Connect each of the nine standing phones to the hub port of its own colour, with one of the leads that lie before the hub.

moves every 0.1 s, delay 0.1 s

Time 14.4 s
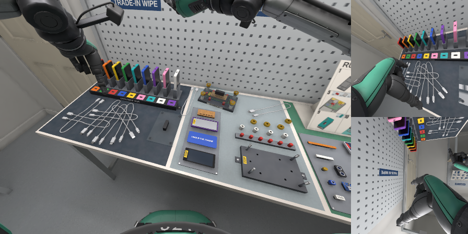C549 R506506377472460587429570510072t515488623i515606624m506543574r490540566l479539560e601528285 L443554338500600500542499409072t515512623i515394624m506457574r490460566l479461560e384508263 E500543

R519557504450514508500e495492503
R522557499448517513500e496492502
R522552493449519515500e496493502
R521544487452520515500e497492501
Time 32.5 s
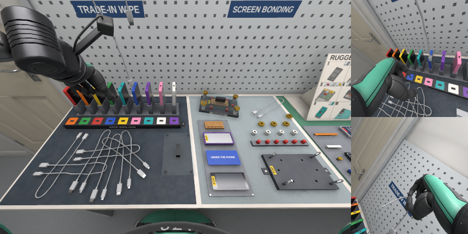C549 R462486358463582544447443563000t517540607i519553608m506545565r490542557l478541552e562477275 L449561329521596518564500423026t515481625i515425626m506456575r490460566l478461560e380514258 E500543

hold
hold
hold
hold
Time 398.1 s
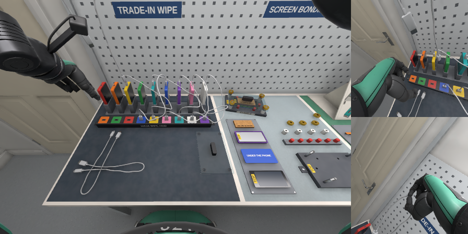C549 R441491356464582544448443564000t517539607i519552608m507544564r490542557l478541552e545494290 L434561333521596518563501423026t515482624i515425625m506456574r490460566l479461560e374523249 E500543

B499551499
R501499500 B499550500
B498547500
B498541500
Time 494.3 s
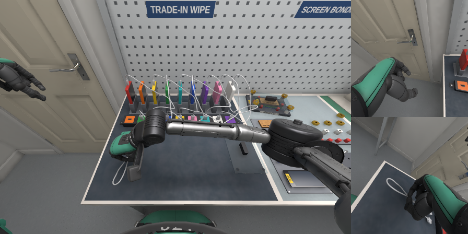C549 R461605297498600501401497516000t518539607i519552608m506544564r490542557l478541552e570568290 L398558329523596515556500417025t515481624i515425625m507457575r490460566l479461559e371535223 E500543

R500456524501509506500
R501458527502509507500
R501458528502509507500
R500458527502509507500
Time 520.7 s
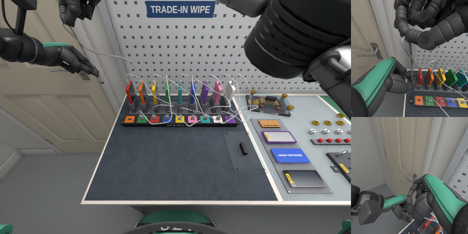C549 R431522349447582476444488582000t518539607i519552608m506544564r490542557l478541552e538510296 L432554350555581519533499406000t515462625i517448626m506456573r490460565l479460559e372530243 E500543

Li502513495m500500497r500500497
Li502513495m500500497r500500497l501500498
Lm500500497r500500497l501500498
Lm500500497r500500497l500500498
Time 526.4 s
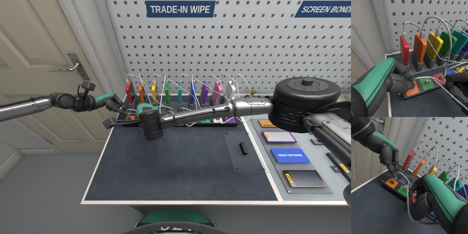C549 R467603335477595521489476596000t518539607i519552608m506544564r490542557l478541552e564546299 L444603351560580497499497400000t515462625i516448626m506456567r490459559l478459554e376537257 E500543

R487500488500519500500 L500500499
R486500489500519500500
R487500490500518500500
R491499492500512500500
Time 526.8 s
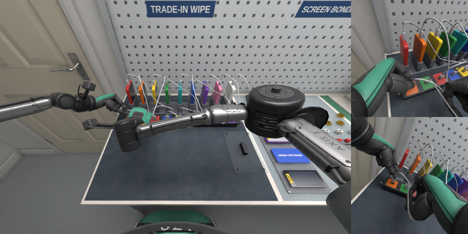C549 R462603331483595527514476596000t518540607i519552608m506544564r490542557l478541552e551551299 L444603351561580496499496400000t515462625i516448626m506456567r490459559l478459554e377537257 E500543

Ri501495497 Li501508497
R498499495
Lt501491497
Li502510497m500500499
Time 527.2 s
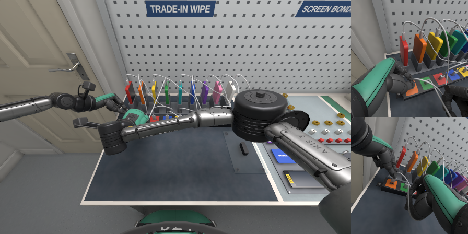C549 R460603330486595527524476594000t518540607i520553608m506544564r490542557l478541552e545552297 L444603350560580496499496400000t515461625i516447626m506456567r490459559l478459554e377537256 E500543

Lr500499499
L499499498l500500499
L499498497
Lt500490497i501509497m500499499r500500499
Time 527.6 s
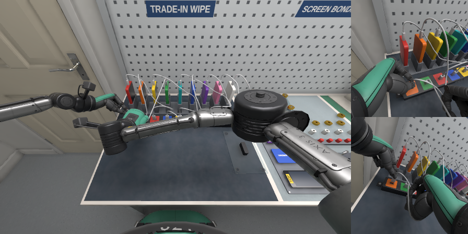C549 R460603330486595527524476594000t518540607i520553608m506544564r490542557l478541552e545552297 L444603350560580496499496400000t515462625i517449626m506456566r490458559l478459553e377537256 E500543

Lt500489497
Li501510497
Lm500500499r500499499l501499499
Lt501489496
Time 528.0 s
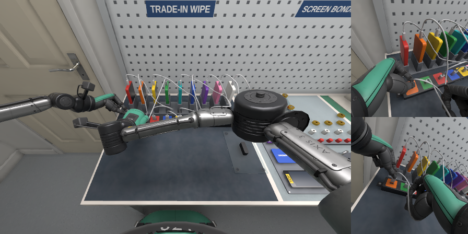C549 R460603330486595527524476594000t518540607i520553608m506544564r490542557l478541552e545552297 L444603350560580496499496400000t515462625i517448626m506455565r490458558l478459553e376537256 E500543

L500499499500499499500i502511496m500500499
L500499499499499498500t501489496m500500499r500500499l500500499
L500501499i502511496m500500499
L500502499t501488496m500500499
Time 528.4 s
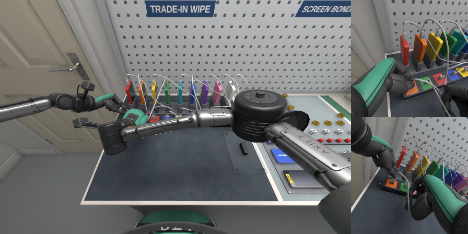C549 R460603330486595527524476594000t518540607i520553608m506544564r490542557l478541552e545552298 L444603350561579496500496400000t515462625i517448626m506455564r490457557l479458552e376537256 E500543

L500503499i502512496
hold
L500500498t501487496
hold
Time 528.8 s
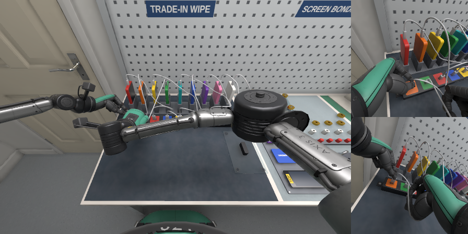C549 R460603329486595527524476594000t518540607i520553608m506544564r490542557l478541552e545552297 L444604350562578496500495400000t515463625i517449626m507455563r490457556l478458551e377537256 E500543

hold
hold
L499502498t501484494i502514494
L498505498t501483494i502515494
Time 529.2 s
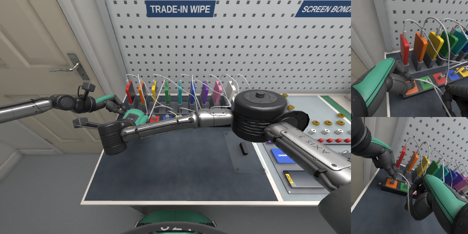C549 R460603330486595527524476594000t518540607i520553608m506544564r490542557l478541552e545552298 L444604350562578496500495400000t515462625i517449626m507455563r490457556l478458551e376537256 E500543

L497508498i503516494
L498509498t502481493i504518492
L499511497t501484494i503516494
L499512497t500486495
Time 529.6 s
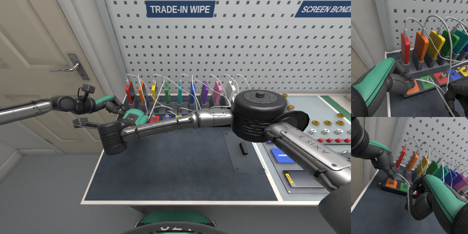C549 R460603330486595528524476594000t518540607i520553608m506544564r490542557l478541552e545552298 L443605350562578497500496400000t517460624i517451625m507455563r490457556l478458551e376538257 E500543

L499514497t500485495i503514494
L500512498t500483494i503516493
L499512497t500482494
hold
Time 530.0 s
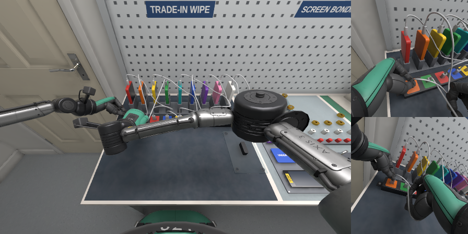C549 R460603330486595528524476594000t518540607i520553608m506544564r490542557l478541552e545552298 L443607351562578497500497400000t518461625i517452625m507455563r490457556l478458551e376538257 E500543

hold
hold
R501499499501496500500 L500505498
R504499501501492500500 L500500499
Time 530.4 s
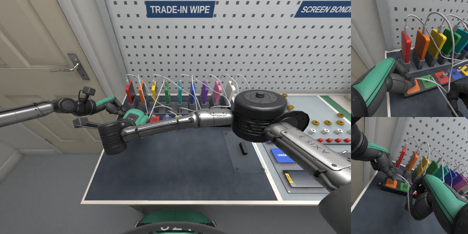C549 R460603330486595528524476594000t518540607i520553608m506544564r490542557l478541552e545552298 L443607351563578497500497400000t518460625i517451625m507455563r490457556l478458551e376539257 E500543

R508499504501487500500 L500499499t498489496i501510496m500500502r500501502l500501501
R511499507501484500500t500504497 L499499499t498494498i501503499m500501507r500503504l500501503
R513499510501481500500 L495497498t498505499i499492500m500500508r500502508l501502507
R513499512501480500500 L489493498t498512500i498485500m500500506l501501504
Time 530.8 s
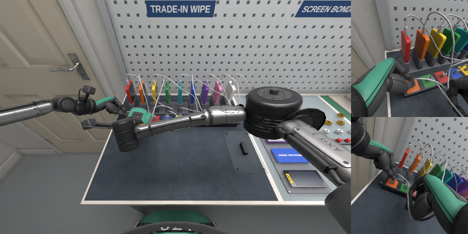C549 R463602331482595525509476597000t518540607i520552608m506544564r490542557l478541552e554551299 L443606350562578496500495400000t517459625i517449625m507456566r490459558l478459552e377538257 E500543

R512499514501480500500 L483487498t498520499i498477498m500500505
R511499514501480500500e533488498 L479482497t499516500i499482499r500500502l500500502
R511500515500480500500e530487497 L478474495t500508500i500492500
R510499515500480501500e526487496 L479466493t500501500i500500501
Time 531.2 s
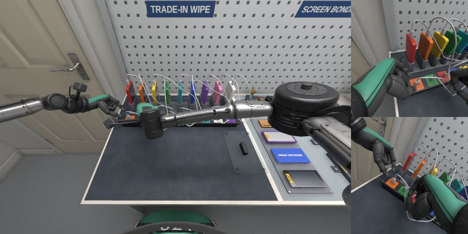C549 R467603336476595520482476595000t518540607i520552608m506544564r490542557l478541552e568547299 L437602349562578496500496400019t515477624i515429624m507456574r490460565l479461557e375537252 E500543

R508500515500480501500 L483458490l500500501
R506500515500482500500 L486454488l500500501
R505500514500484500500 L486452486
R503499513500486500500 L486453485
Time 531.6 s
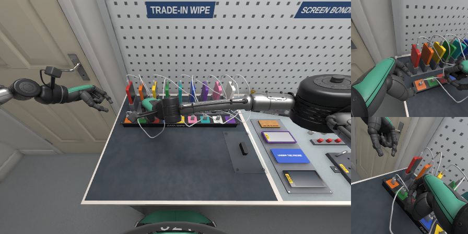C549 R471603342472595512457476587000t518540607i520552608m506544564r490542557l478541552e576542298 L430587346562578497500496400021t515478624i515428625m507456574r490460566l479461559e372534244 E500543

R502499510500489500500 L486457484
R501499506500492500500 L487461484500501500500
R501499503500496501500 L489467486
L491473488
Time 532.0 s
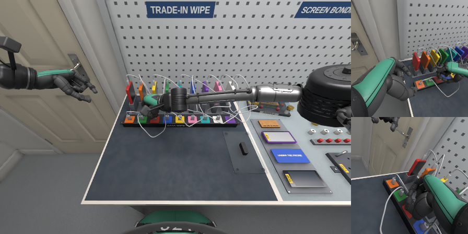C549 R472603346470595507443476579000t518540607i520552608m506544564r490542557l478541552e577538298 L424569340562579497500496400021t515478624i515428625m507456574r490460566l479461559e371533235 E500543

L494481491
L495487494
L498493498
hold
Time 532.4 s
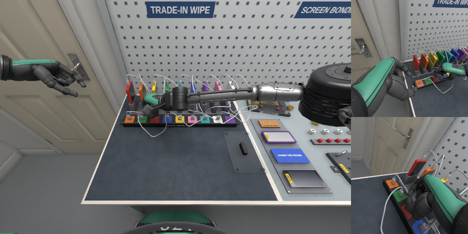C549 R472603347469595507442476578000t518540607i520552608m506544564r490542557l478541552e577538298 L421560336562579496499496400021t515478624i515428625m507456574r490460566l479461559e371532231 E500543

hold
hold
hold
hold
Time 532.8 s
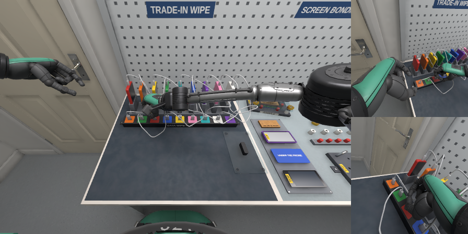C549 R472603347469595507442476578000t518540607i520552608m506544564r490542557l478541552e577538298 L421559336562579496499496400021t515478624i515428625m507456574r490460566l479461559e371532231 E500543

hold
L501500501
R500500500
hold
L500500500
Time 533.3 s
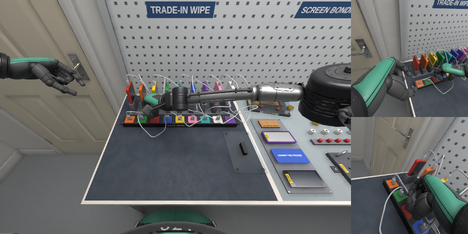C549 R472603347469595507442476578000t518540607i520552608m506544564r490542557l478541552e577538298 L421560336562579496499496400021t515478624i515428625m507456574r490460566l479461559e371532231 E500543

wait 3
Rt500503498i500497498m500500501r500500501
Rt500496499i499504499m500500504r500499504l500500502
Rt500490500i498512500m500500506l500499503
Rt500487500i498515500r500499507l501498506
hold
Rm500500502r500499503l501499504
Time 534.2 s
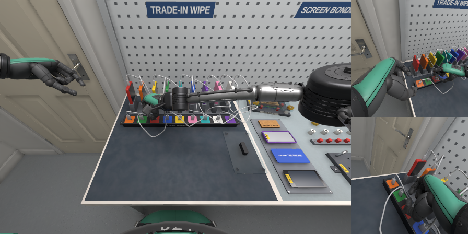C549 R472603347469595507442476578008t518531606i518563608m506544570r490541562l478540556e577538298 L421560336562579496499496400021t515478624i515428625m507456574r490460566l479461559e371532231 E500543

Rm500499504r500500501
Rl500500501
R501497499t500499500i500501500m500500502
R501493499
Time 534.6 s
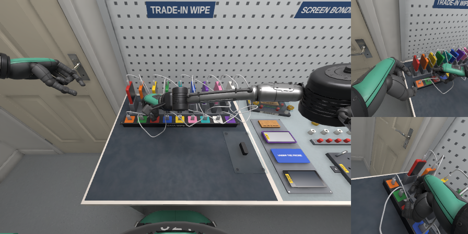C549 R472603347469595507442476578014t518526606i517568608m506543574r490540566l479539560e577538298 L421560336562579496499496400021t515478624i515428625m507456574r490460566l479461559e371532231 E500543

R502487499
R503482498
R503478498
R503478497e504482499
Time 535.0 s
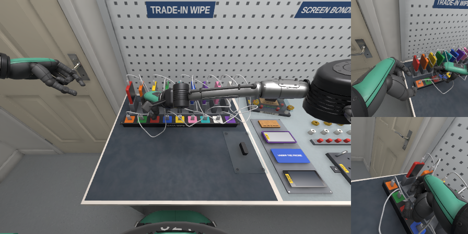C549 R472598346469595507443476578016t518526606i517569608m506544574r490540566l479539560e579535297 L421560336562579496499496400021t515478624i515428625m507456574r490460566l479461559e371532231 E500543

R503480498
R503484498
R502489499
R501495499
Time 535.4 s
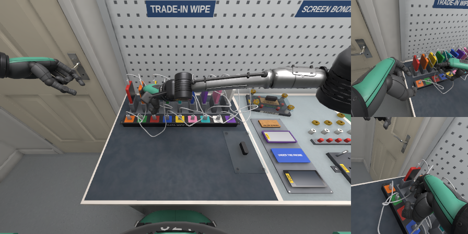C549 R474590345469595507443476578016t518525606i517569608m506544574r490540566l479539560e581529296 L421559336562579496499496400021t515478624i515428625m507456574r490460566l479461559e371532231 E500543

hold
hold
hold
R500494497
R500486494t499499500
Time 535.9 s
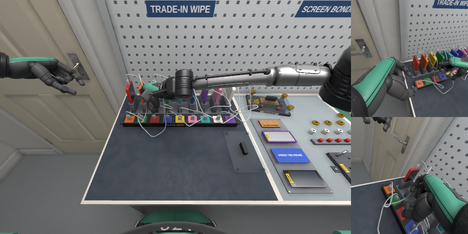C549 R474589345469595507443476578016t518525606i517569608m506544574r490540566l479539560e581528296 L421559336562579496499496400021t515478624i515428625m507456574r490460566l479461559e371532231 E500543

R500477491
R501471488t499499500i499501500
R504463485501500499500e508476493
R510458483t500498500i500502500e512471490
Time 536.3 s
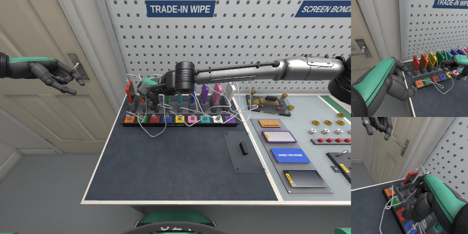C549 R474581342469595507443476578017t517525606i517569608m506544574r490540566l479539560e583524295 L421559336562578496499496400021t515478624i515428625m507456574r490460566l479461559e371532231 E500543

R522461486501501498500
R534468490502503498500
R543474494502503498500
R547480497502503497500t500499500i500501500
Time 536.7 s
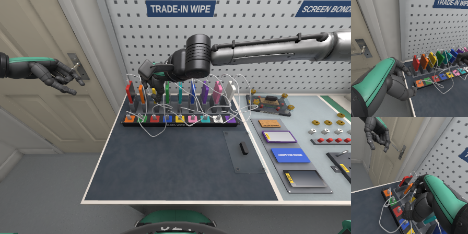C549 R482565336471595510444475579019t517523606i517571608m506544574r490540566l479539560e591514289 L421559336562578496499496400021t515478624i515428625m507456574r490460566l479461559e371532231 E500543

R549483499503504497500e535494470
R548483499503504497500t500498500i500502500
R548482498503504497500
R548483498502504497500t500498500
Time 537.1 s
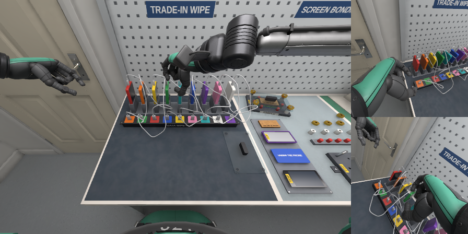C549 R501558335475596515447473581021t517522606i517572608m506544574r490540566l479539560e605513277 L421559336562578496499496400021t515478624i515428625m507456574r490460566l479461559e371532231 E500543

R548483499502504497500
R548482499503504497500i499501500
R548482499503504497500
R548482499503504497500t499499500i499502500
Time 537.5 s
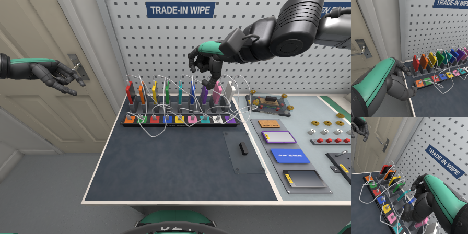C549 R520551334479596520451472582023t517520606i517573608m506544574r490540566l479539560e617516263 L421560336562578496499496400021t515478624i515428625m507456574r490460566l479461559e371532231 E500543

R544484499502503497500i500501500
R540485499502503497500i500501500
R534488499502503497500
R527490499
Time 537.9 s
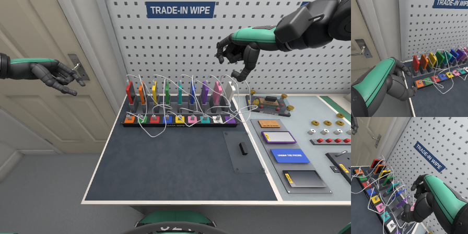C549 R539544334483596524454471584025t516519606i516575608m506544574r490540566l479539560e624521250 L421560336562578496499496400021t515478624i515428625m507456574r490460566l479461559e371532231 E500543

R520493500501502498500
R514494500
R507497500
hold
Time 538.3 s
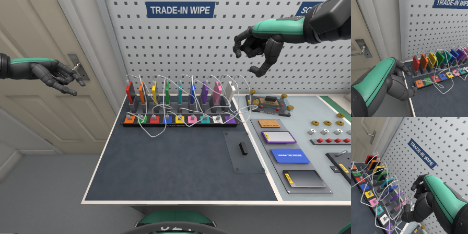C549 R548541333486596526455470584025t516519606i516575608m506544574r490540566l479539560e626524245 L421560336562579496499496400021t515478624i515428625m507456574r490460566l479461559e371532231 E500543

hold
hold
hold
hold
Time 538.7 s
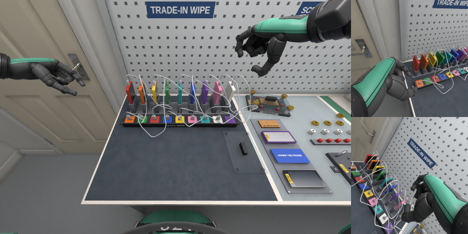C549 R548541333486596526455471584025t516519606i516575608m506544574r490540566l479539560e626524244 L421560336562579496499496400021t515478624i515428625m507456574r490460566l479461559e371532231 E500543

hold
hold
hold
hold
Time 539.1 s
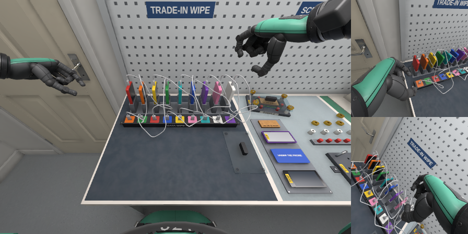C549 R548541333486596526455471584025t516519606i516575608m506544574r490540566l479539560e626524244 L421560336562579496499496400021t515478624i515428625m507456574r490460566l479461559e371532231 E500543

done
